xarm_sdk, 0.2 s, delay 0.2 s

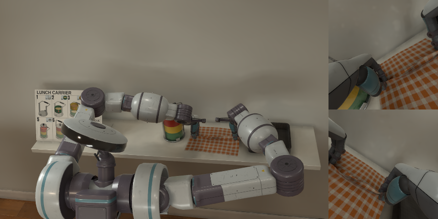R 693 -504 40, 0 1 -100, 100 -8 0, 0, tips 21 44 154, 30 61 154, 6 58 154. L 711 -286 23, -2 -1 -100, -100 7 2, 0, tips 22 -51 150, 30 -70 153, 6 -70 153. Base. Camera -809 -496 1270, 80 19 -57, 15 -98 -12
right.set_servo_cartesian([692.8, -503.5, 40.2, 179.9, -0.3, 85.7])
right.set_gripper_position(0)
right.move_thumb(21.1, 44.3, 154.0)
right.move_index(29.7, 60.7, 154.3)
right.move_middle(5.6, 58.2, 153.6)
left.set_servo_cartesian([710.9, -285.9, 23.2, 179.1, -0.6, -94.1])
left.set_gripper_position(0)
left.move_thumb(21.9, -50.9, 150.3)
left.move_index(29.8, -69.7, 152.6)
left.move_middle(5.9, -70.2, 152.8)
base.move(0.0, 0.0, 0.0)

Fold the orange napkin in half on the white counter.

right.set_servo_cartesian([692.6, -503.4, 40.6, 179.9, -0.3, 85.6])
right.move_thumb(22.3, 60.6, 149.3)
right.move_index(29.1, 52.5, 151.6)
right.move_middle(5.9, 56.4, 152.7)
left.set_servo_cartesian([706.0, -285.2, 41.2, 179.4, -0.3, -94.1])
left.set_gripper_position(3)
left.move_thumb(22.0, -53.8, 149.3)
left.move_index(29.8, -68.0, 152.6)
left.move_middle(5.9, -70.0, 152.8)
